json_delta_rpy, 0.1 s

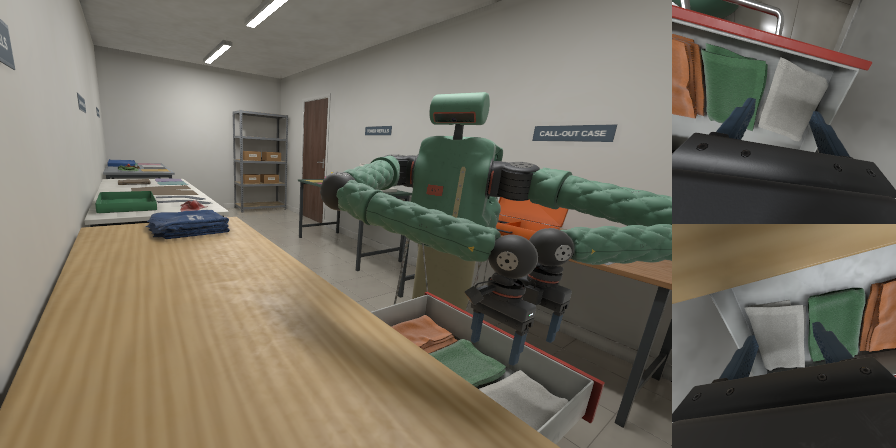R 763 242 861, 0 0 -100, -47 -88 0, 77. L 617 321 860, 0 0 -100, 47 88 0, 77. Base. Camera 1466 208 1264, -86 -45 -24, -48 88 6

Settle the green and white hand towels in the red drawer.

{"right": {"position": {"x": -0.8, "y": -0.6, "z": -1.6}, "rotation": {"roll": 0.1, "pitch": -0.2, "yaw": 0.0}}, "left": {"position": {"x": -1.2, "y": -0.1, "z": -1.6}, "rotation": {"roll": 0.0, "pitch": -0.2, "yaw": 0.0}}}
